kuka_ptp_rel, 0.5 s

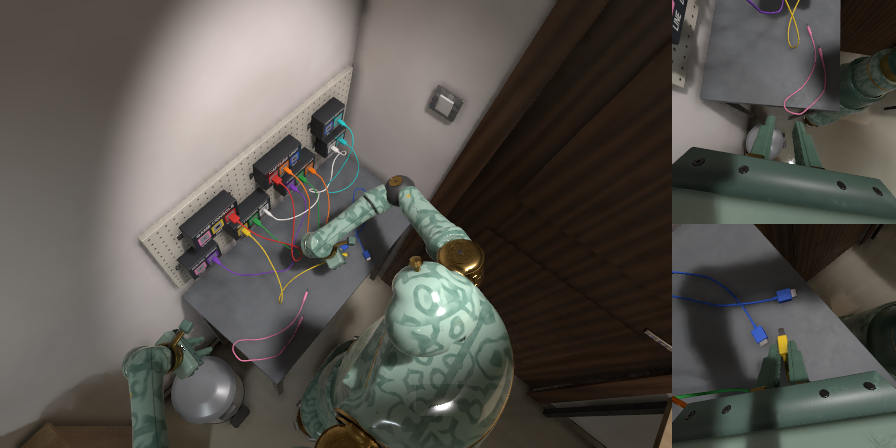R joints 70 37 -99 103 114 -127 -124, 350 -248 858, -24 -43 -87, -87 49 0, 12. L joints 84 58 -89 93 136 -83 -48, 469 246 992, -9 -49 -86, -98 18 0, 26. Torso joints 378. Base. Camera 170 260 2103, 19 -42 -89, -80 -58 11

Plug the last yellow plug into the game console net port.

R: PTP_REL {A1 10.21, A2 2.76, A3 -3.03, A4 11.24, A5 16.53, A6 6.22, A7 26.34}
R: GRIP(0.0)
L: PTP_REL {A1 0.01, A2 -0.08, A3 -0.01, A4 -0.07, A5 0.00, A6 -0.02, A7 0.03}
